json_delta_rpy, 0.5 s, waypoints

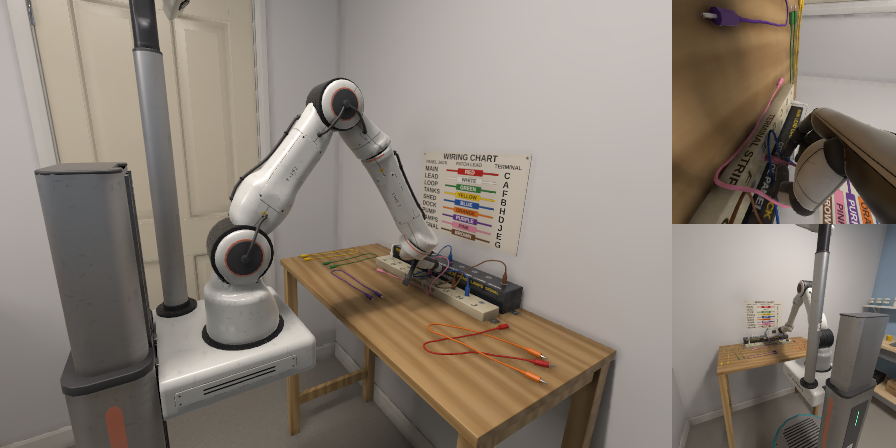R 729 100 63, 83 -1 -56, 2 100 1, 5, tips 24 48 154, 25 86 157, 9 62 102, -14 57 94, -30 56 85. Base. Camera -81 -642 472, 48 84 -24, 87 -50 1

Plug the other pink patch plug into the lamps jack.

{"arm": {"position": {"x": -24.3, "y": 1.9, "z": 14.6}, "rotation": {"roll": 0.0, "pitch": -0.1, "yaw": 0.0}, "grip": 0.00, "thumb": {"thumb_x": 0.0, "thumb_y": 3.6, "thumb_z": 1.0}, "index": {"index_x": 1.1, "index_y": -5.4, "index_z": 0.3}, "middle": {"middle_x": -1.0, "middle_y": 0.0, "middle_z": 3.0}, "ring": {"ring_x": -0.1, "ring_y": 0.1, "ring_z": -0.3}, "little": {"little_x": 0.7, "little_y": 0.3, "little_z": -0.5}}, "base": {"forward": 0.0, "left": 0.1, "turn_left": 0.0}}
